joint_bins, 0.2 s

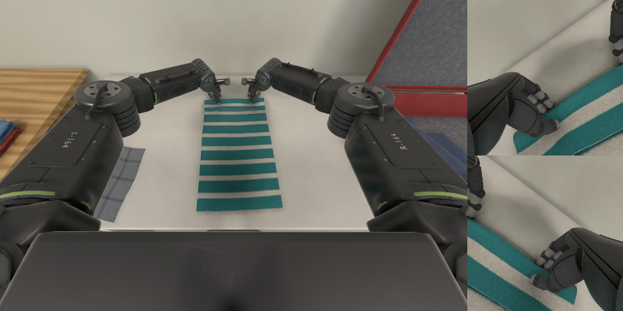R joints 80 14 -99 49 74 -43 46, 701 -73 776, -8 17 -98, 100 3 -7, 16, tips 13 22 105, 17 49 106, 3 52 106, -11 53 102, -23 55 92. L joints 81 14 -101 51 70 -45 55, 697 67 776, -7 -17 -98, -100 -4 8, 19, tips 13 -22 105, 18 -53 105, 3 -53 106, -10 -53 102, -23 -55 92. Torso joints 631. Base. Head 0 60. Camera 121 0 1283, 50 0 -87, 0 -100 0

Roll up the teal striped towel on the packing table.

132 139 114 155 96 143 168 15 128 131 128 128 125 128 128 125 128 128 125 128 128 125 128 130 138 120 153 94 138 164 25 128 126 128 128 131 128 128 131 128 128 130 128 128 131 128 128 128 128 128 128 128
